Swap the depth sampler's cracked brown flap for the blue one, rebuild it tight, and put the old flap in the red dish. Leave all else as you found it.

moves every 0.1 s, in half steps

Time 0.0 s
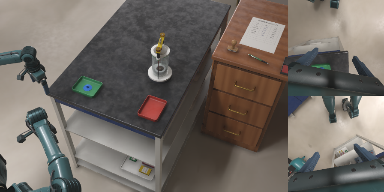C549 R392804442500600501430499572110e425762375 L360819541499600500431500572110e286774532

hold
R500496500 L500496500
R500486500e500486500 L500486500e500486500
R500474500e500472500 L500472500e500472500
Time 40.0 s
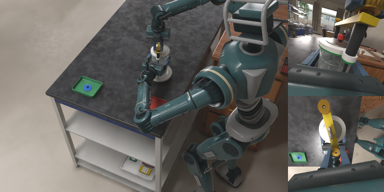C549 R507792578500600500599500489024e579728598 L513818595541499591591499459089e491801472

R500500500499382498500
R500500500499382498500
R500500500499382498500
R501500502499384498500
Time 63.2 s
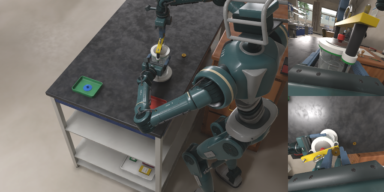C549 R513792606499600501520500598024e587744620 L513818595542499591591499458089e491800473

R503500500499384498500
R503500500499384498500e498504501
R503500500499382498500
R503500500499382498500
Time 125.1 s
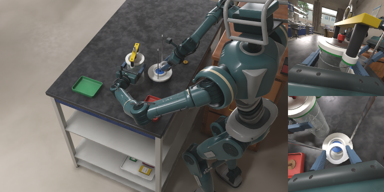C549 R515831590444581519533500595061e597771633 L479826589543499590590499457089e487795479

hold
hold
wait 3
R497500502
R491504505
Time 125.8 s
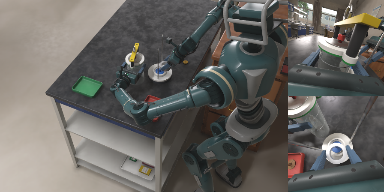C549 R515831591444581519532500595061e597771633 L479826589543499590590499457089e487795479

R479510506
R472512510
R475514510
R481516508
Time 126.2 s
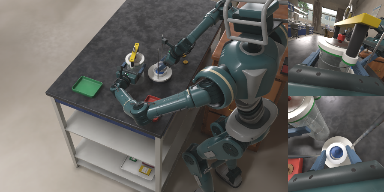C549 R510834593444581519532500595061e595773631 L479826589543499590590499457089e487795479

R488518504
R494518499
R499520498
R500518500
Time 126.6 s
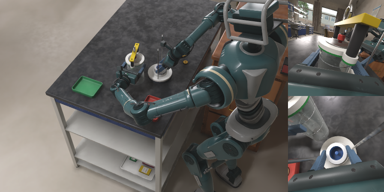C549 R508839593444581519532500595061e594776630 L479826589543499590590499457089e487795479

R500514500
R500510500
R500506500
hold
hold
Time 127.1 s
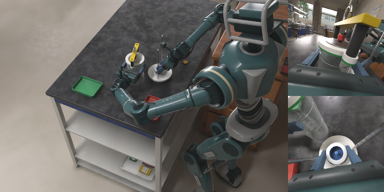C549 R508840593444581519532500595061e594777630 L479826589543499590590499457089e487795479

R501502502500500500510 L500498500
L500494500
R504496499e497488500 L500484500
R507488497e498484501 L500472500
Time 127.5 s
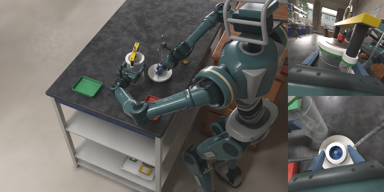C549 R509840593444581519532500595071e594776630 L479824589543500590590499457089e487794478

R515476493e508488507 L500458500
R523468494e514486512 L502444499
R533468494e516478513 L502432499
R543470496e525478518 L502424499
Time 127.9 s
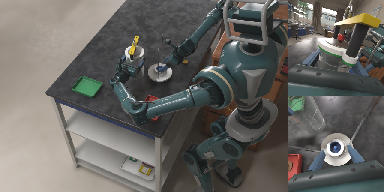C549 R515834592444581519532500595071e597772632 L479812589543500590590499457089e486789475

R560470501 L500420500
R570476508499502498500 L500420500
R570488521498502491500 L503422500
R562500535495500484465 L502422499
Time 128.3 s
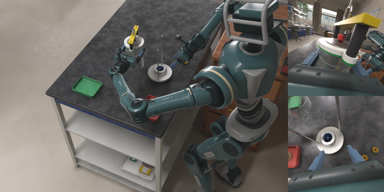C549 R530830595448583518532500595070e607769638 L479794589543500590590499457089e484781472

R549514555491500476500 L504426502
R541522570489500468500e545480518 L509432505
R537528578488500463500e534482511 L521446514e499486498
R532528579488500463500e525490508 L532460521e497480505
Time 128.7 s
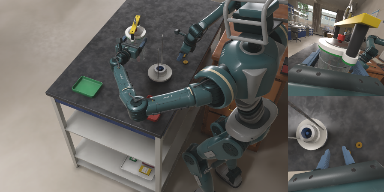C549 R539835610469595511532500595036e618765642 L483782591543500590590499457089e484776470

R532528579487500464500 L547474529
R534526578487500464500 L556484532
R531524567489500468500 L564494528
R522516554493500475500 L565496520
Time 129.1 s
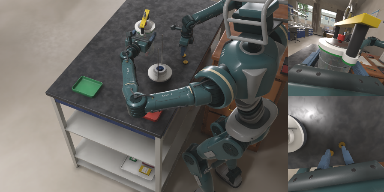C549 R545840627494600502533500595036e620766643 L495778598543499590590499457089e483774473

R515510534495500484500 L569500506
R509506518498500491500 L570502495
R503502507 L561508490
L550518488
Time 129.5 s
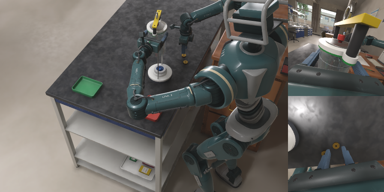C549 R547841630500600500533500595036e619767642 L509780597543499591591499457089e483776472

R500500500 L532532492
L517542496
L509550498
L502554499
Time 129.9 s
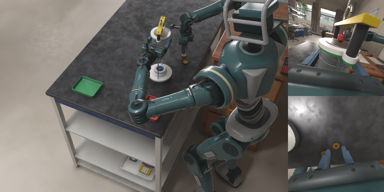C549 R547841630499600500533500595036e619767642 L513790596543499590590499457089e485783472

L500546500e506526501
L500534500e502512503
L502518499e501506502
L502506499e502506499
